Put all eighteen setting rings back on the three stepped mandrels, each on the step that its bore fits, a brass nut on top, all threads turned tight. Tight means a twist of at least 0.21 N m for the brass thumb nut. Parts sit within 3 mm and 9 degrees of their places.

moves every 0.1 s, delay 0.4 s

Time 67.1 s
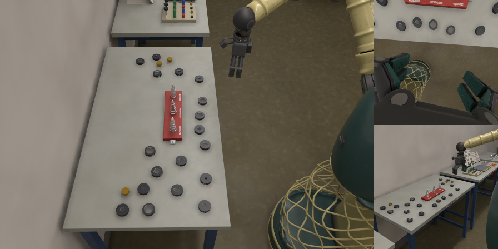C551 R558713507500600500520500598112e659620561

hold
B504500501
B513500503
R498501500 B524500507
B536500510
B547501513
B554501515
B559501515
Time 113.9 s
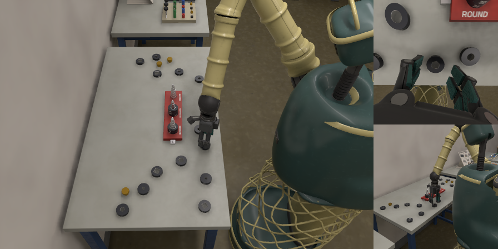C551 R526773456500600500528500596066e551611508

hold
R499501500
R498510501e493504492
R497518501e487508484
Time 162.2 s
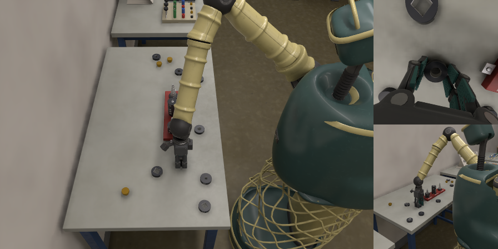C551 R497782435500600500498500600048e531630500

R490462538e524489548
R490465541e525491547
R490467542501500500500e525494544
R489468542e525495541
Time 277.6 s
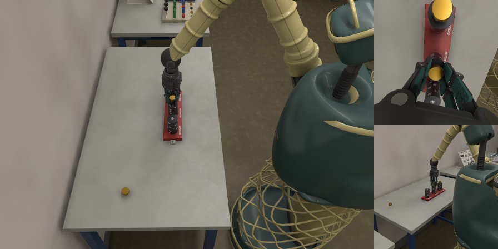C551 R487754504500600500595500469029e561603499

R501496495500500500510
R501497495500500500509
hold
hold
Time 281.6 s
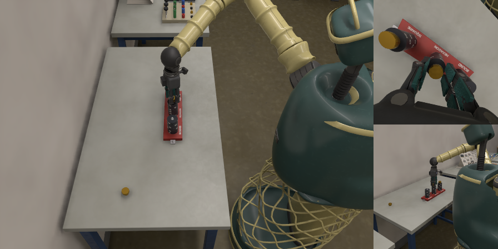C551 R487754503500600500535500406038e565656585

R500500500500507500500
R500500500500527500500
R500500500500545500500e500487493
R500500500500552500500
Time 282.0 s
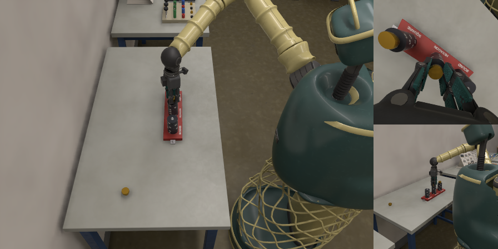C551 R487754503500600500535500406029e565656585

R499500500500553500500e500484490
R499500500500554500500
R500500500500554500500e500483488
R500500500500554500500
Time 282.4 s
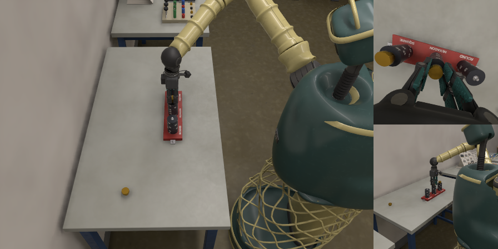C551 R487754503500600500480500402029e565651582

R500500500500554500500
R500500500500554500500e501479483
R500500500500555499500
R500500500500556499500e500477478
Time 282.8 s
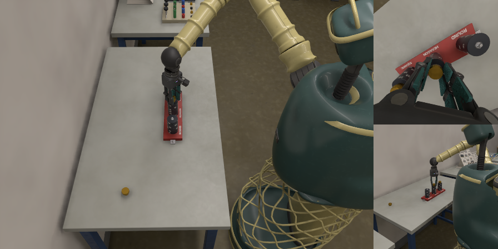C551 R487754503500600500416500446029e565644577

R501500499501555500500
R501501499501555499500e498474472
R501501499500556499500
R501501499500556499500e498473466
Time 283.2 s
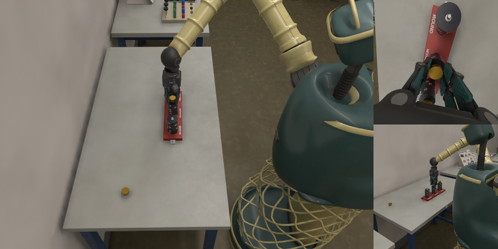C551 R487754503500600499403500525029e566634569

R501501498500556499500
R501501498500556499500e497475461
R502501498500556499500
R502501498500555499500
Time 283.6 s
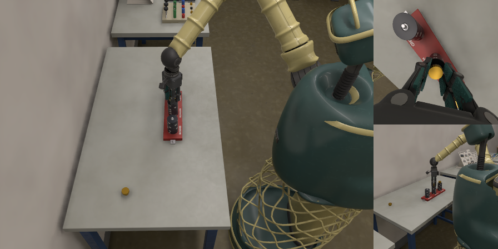C551 R487754503499600500453500588029e565623556

R502502496500555499500e496481455
R502502497500555499500
R502502497500555499500
R502502496500556499500
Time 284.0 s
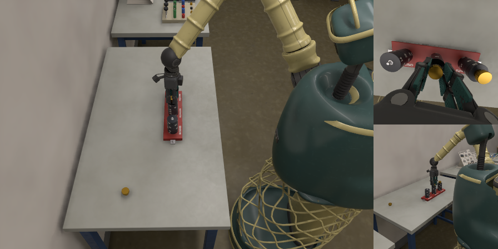C551 R487754503499600500534500594029e565612538

R502502495500556499500e494490451
R502503496500556499500e494493454
R502503495500554499500e494496454
R501503495500536499500
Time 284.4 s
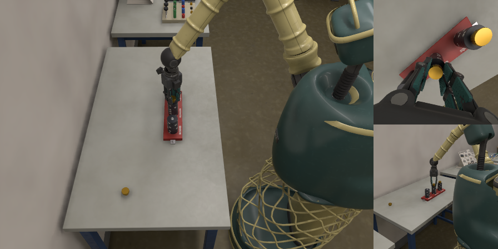C551 R487754504499600500593500538029e563605518

R501503495500514499500
hold
hold
R501503495499500499510
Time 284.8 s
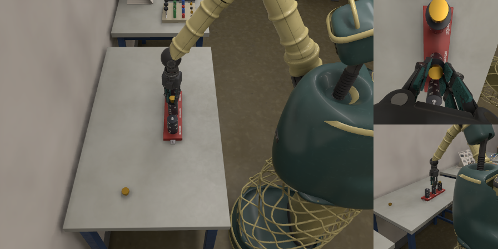C551 R487754504499600501594501467029e562603501

R501503496499500499508
hold
hold
R501499500500491500500
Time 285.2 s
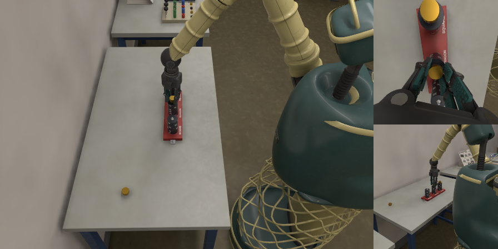C551 R487753504500600501593501464029e561603499

R501499500500470500500
R500499500499452500500e504504543
R500500501499445500500
R500500501500444501500e504510550
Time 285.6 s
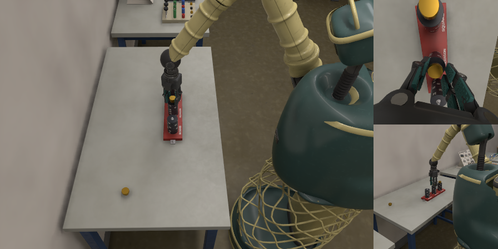C551 R487754503500600500595500469038e561603500

R500499499500444501500
R500499499500445500500
R500500501500445500500e503519547
R499500501500445500500
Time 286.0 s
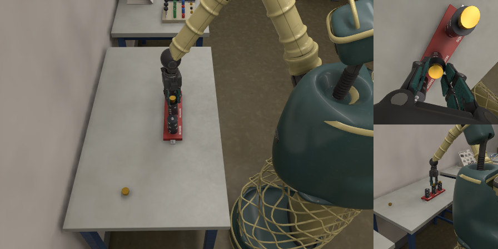C551 R487754503500600500590500544038e563606519

R500500500500445500500e502523547
R500499500500445500500
R500500500500445500500
R500500500500445500500e502528538
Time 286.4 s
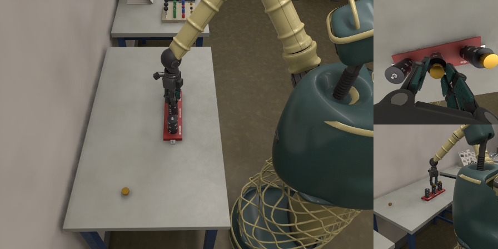C551 R487754503500600500527500596038e564613540

R500500499500445500500
R500500500500445500500e501528533
R500500500500445500500
R500500500500444500500
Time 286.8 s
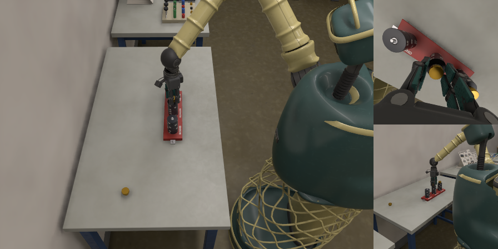C551 R487754503500600500447500585038e565624557

R501500500500444500500e500525524
R501500500500445500500
R500500500500446500500e500523519
R500500500500447500500
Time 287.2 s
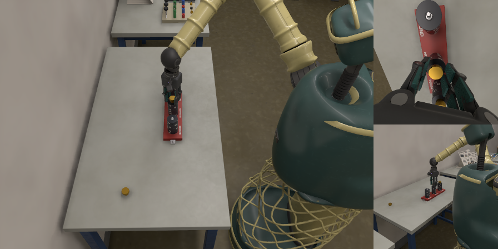C551 R487754503500600500402500518038e565635569

R500500500500448500500e500520515
R500500500500447500500
R500500499500447500500e500518512
R500500499500447500500
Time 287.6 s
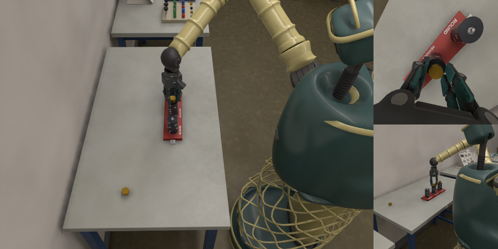C551 R487754503500600500420500441038e565645578

R500500500500447500500
R500500500500450500500e500515509
R501500499500467500500
R500500500500487500500
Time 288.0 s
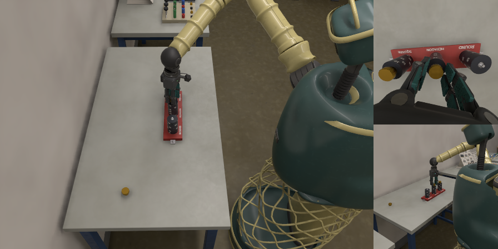C551 R487754503500600500486500401038e565653583

hold
hold
R501500499500501500482
hold
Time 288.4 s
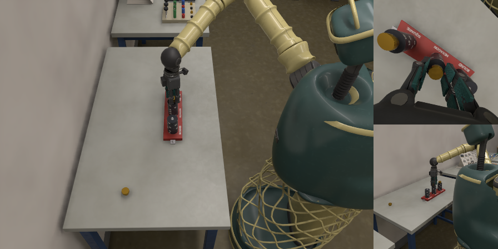C551 R487754503500600500535500406038e565657585

hold
hold
R500500500500502500500
R500500500500520500500
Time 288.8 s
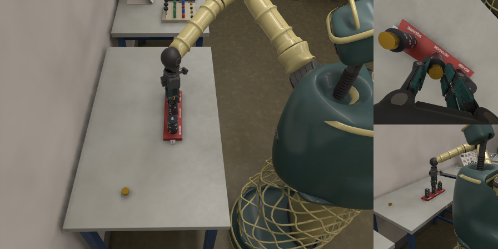C551 R487754503500600500535500406030e565657585

R500500500500541500500e500489494
R500500500500551500500
R500500500500553500500e501485491
R500500500500553500500
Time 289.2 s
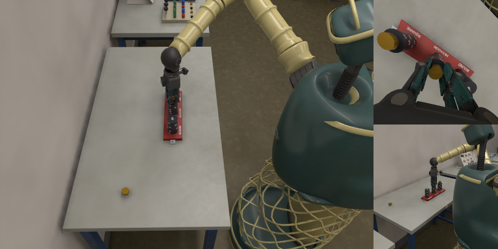C551 R487754503500600500523500403029e565656584

R500500500500553500500e501484489
R500500500500554500500
R500500500500553500500e500481487
R500500500500554500500
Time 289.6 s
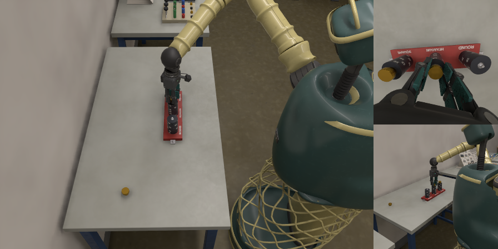C551 R487754503500600500449500414029e565649580

R500500500500555500500e500478482
R500500500500555500500
R501500500500555499500e500476477
R501500499500556499500e499475474
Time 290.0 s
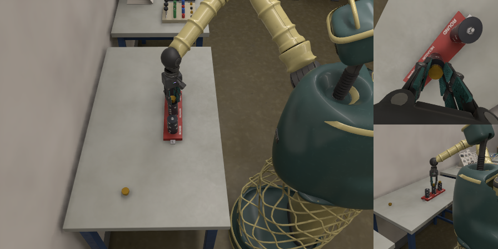C551 R487754503500600500403500477029e565641575

R501501499501556499500
R501501499501556499500e497474468
R501501498500555499500
R501501498500555499500
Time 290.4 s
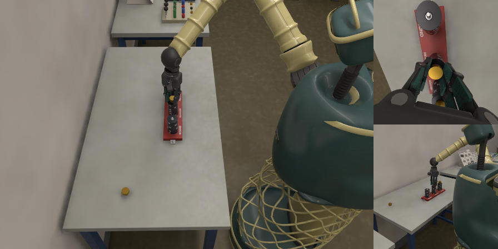C551 R487754503499600499418500557029e566631565

R502501498500556499500e497474459
R502501498500556499500
R502501497500555499500
R502502496500555499500e495480452
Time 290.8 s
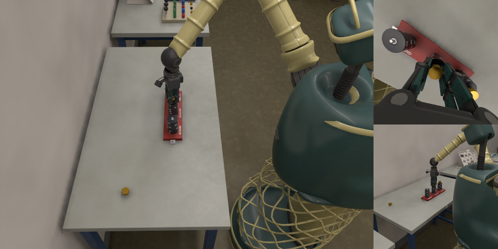C551 R487754503499600500486500599029e565619551

R502502497500556499500e495483452
R502502496500556498500
R502502495500555498500e494489449
R502502495501555498500e494491450
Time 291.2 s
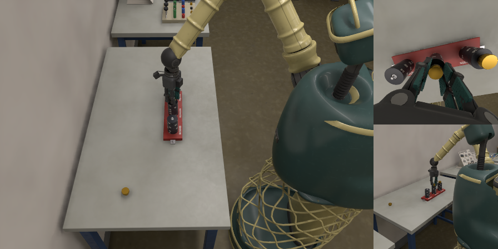C551 R487754504499600500564501577029e564610533

R502502495501556499500
R501502495500543499500
R501502495500521499500
hold
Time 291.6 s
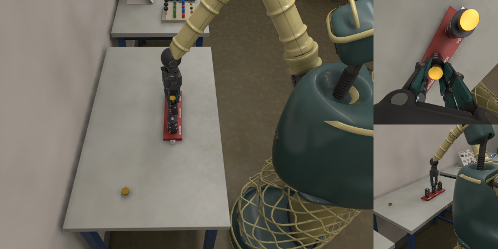C551 R487754504499600500600501504029e562604512

hold
R501502495499499500510
R501502495499499500509
R501501497
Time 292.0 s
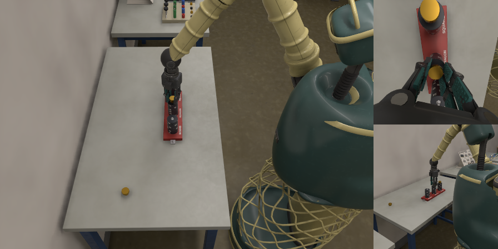C551 R487754504500600501593501464029e561603501

R501500500
R501500501500496499500
R500500500500477500500
R500500499500456500500e504505541
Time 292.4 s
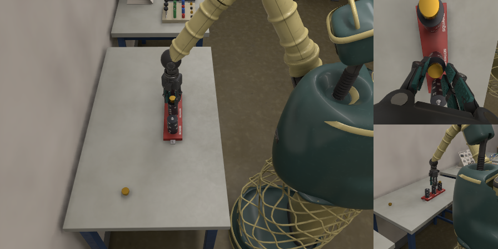C551 R487754502499600501594501465038e561603501

R500499500499446500500
R500499502499445500500
R500499500500445500500
R500500499500444501500e503516548
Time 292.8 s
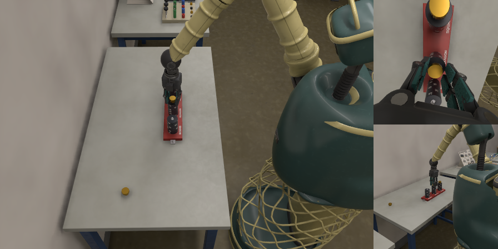C551 R487755502500600501600500498038e562604510

R500500500500445500500
R500500501500445500500e502522548
R499500500500445500500
R500500499500445500500e502525544
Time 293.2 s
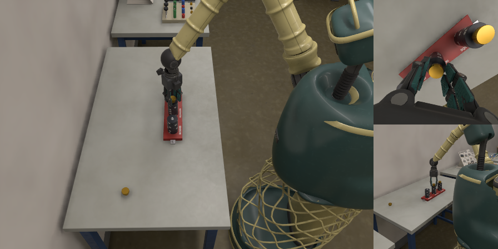C551 R487754502500600500569500573038e564609530

R500500500500445500500
R500499501500445500500e502527538
R500500500500445500500
R500500500500445500500e501527532
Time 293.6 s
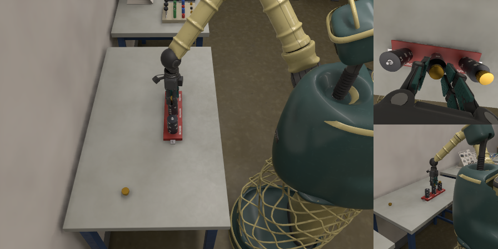C551 R487755503500600500493500600038e564619550

R500500499500444500500
R500500500500444500500e501526526
R500500500500445500500
R501500500500445500500e501524521
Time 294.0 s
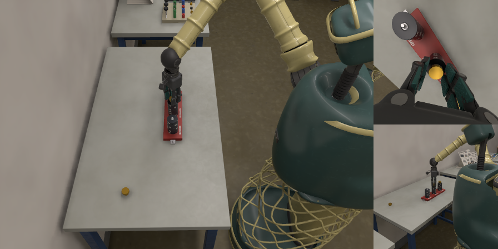C551 R487755503500600501421500562038e565631565

R500499499500445500500
R500500500500446500500e500521517
R500500500500447500500
R501501500500448500500e500519513
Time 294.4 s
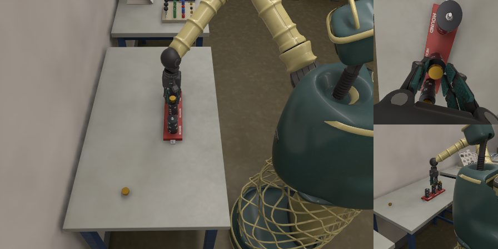C551 R487754503500600500401500483038e565641574

R500500499500448500500
R500500500500447500500e500517511
R500500500500447500500
R500500500500447500500e500516510
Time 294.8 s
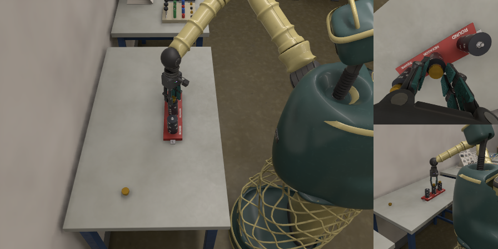C551 R487755503500600500444500417038e565650581

R500499499500461500500
R500500499500482500500
hold
hold
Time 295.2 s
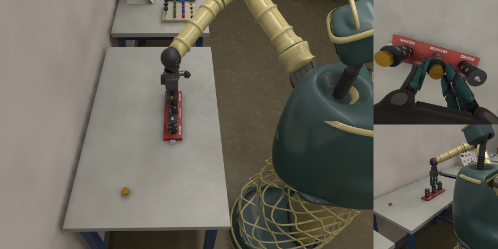C551 R487754503500600500520500402038e565656585

R501500500500501500481
hold
hold
hold
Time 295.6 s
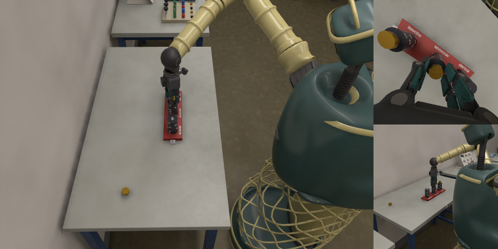C551 R487754503500600500535500406038e565658585

hold
R500500500500514500500
R500500500500535500500e501492496
R500500500500549500500
R500500500500553500500
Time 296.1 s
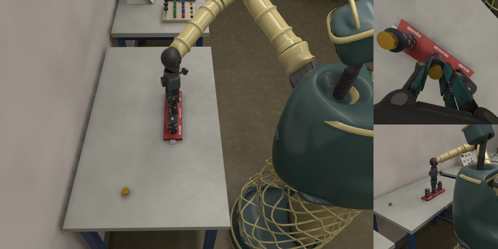C551 R487755503500600500535500406030e565658585

R500500500500554500500e500485491
R500500500500554500500
R500500500500553500500
R500500500500553500500e501482487
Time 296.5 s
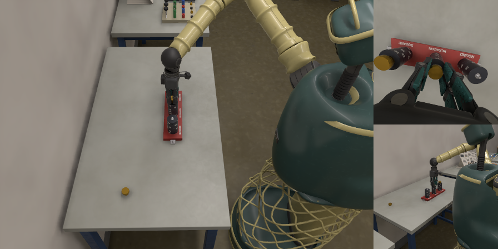C551 R487755503500600500473500404029e565652582

R500500500500554500500
R500500500500555500500e500479484
R500500500500555499500
R500500500500555499500e499477479
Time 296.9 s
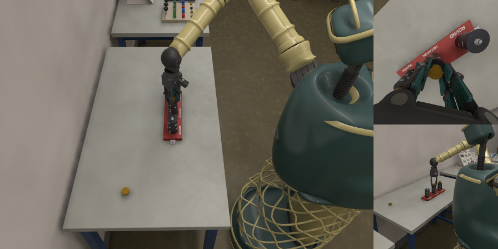C551 R487755503500600500412500452029e565645578

R501500499500556499500
R501500499500556499500e499475474
R501500499500556499500
R501501499500556499500e498474468
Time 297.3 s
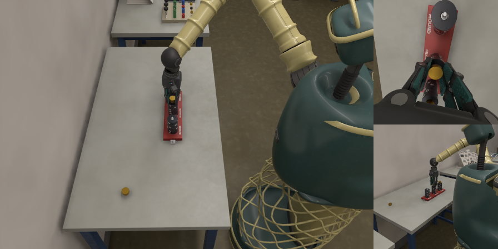C551 R487755503499600500405500532029e565636570

R501501498500555499500
R501501498500555499500e497475462
R502501498500556499500
R502501497500556499500e496477456
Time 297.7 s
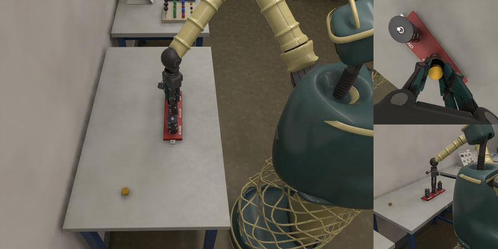C551 R487755503499600500461500592029e565625558

R501501496500555498500
R502501497500555498500
R501501496501555499500e495483450
R502502496501556499500
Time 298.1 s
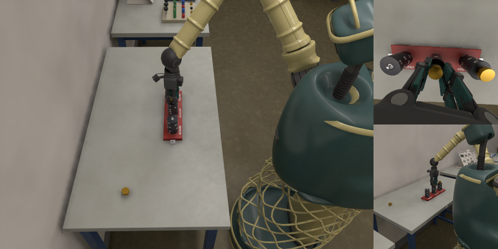C551 R487755504499600500542501591029e564614541

R501502495500556499500
R501502495500555499500e494491452
R501502496500548499500
R501502496500528499500
